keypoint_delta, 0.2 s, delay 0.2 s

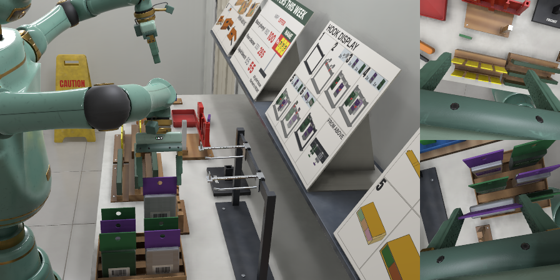R -98 641 1092, 6 91 -42, -99 0 -15, 83. L -163 493 1684, 25 97 3, 14 0 -99, 110. Base. Camera 856, 2 43 90, 100 -4 0

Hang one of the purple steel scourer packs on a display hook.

R500440498498500503508500498 L500500500
